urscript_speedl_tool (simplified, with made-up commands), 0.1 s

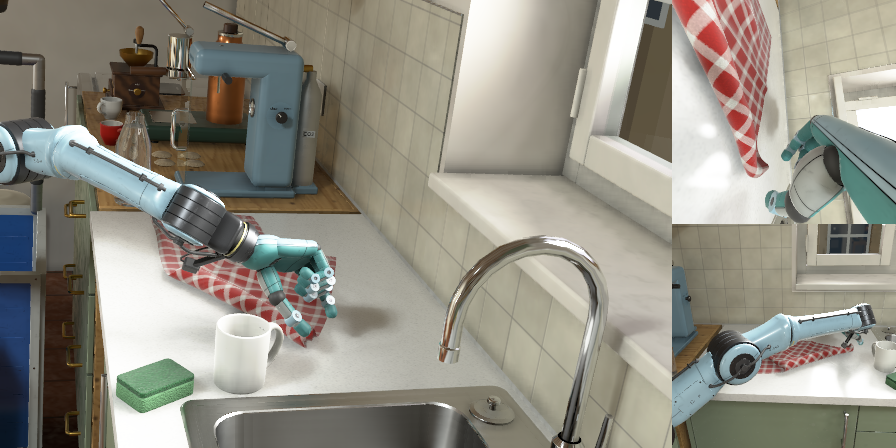R 42 652 1361, 61 72 -34, 58 -12 80, 31, tips 18 22 148, 18 90 149, 8 52 88, -12 48 79, -25 47 71. Camera 711, 4 34 94, 99 -11 0

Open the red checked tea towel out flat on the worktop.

speedl(in_tool([0.005, 0.080, -0.149, 0.02, 0.31, 0.03]), a=5)
rq_move(204)
set_thumb([0.000, 0.030, 0.000])
set_index([0.000, -0.030, 0.000])
set_middle([0.000, 0.000, 0.000])
set_ring([0.000, 0.000, 0.000])
set_little([0.000, 0.000, 0.000])
